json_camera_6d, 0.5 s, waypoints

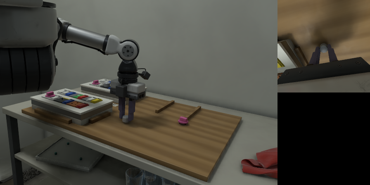R -42 80 807, -5 96 27, 84 18 -50, 26. Base. Camera 339, 5 -96 -27
{"arm": {"position": [-0.042, 0.080, 0.807], "rotation": [0.533, -0.203, 0.821, 0.845, 0.184, -0.503], "gripper": 0.026}, "base": [0.000, 0.000, 0.000]}

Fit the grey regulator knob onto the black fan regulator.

{"arm": {"position": [-0.117, 0.008, 0.811], "rotation": [0.534, -0.204, 0.821, 0.844, 0.185, -0.503], "gripper": 0.000}, "base": [0.000, 0.000, 0.000]}
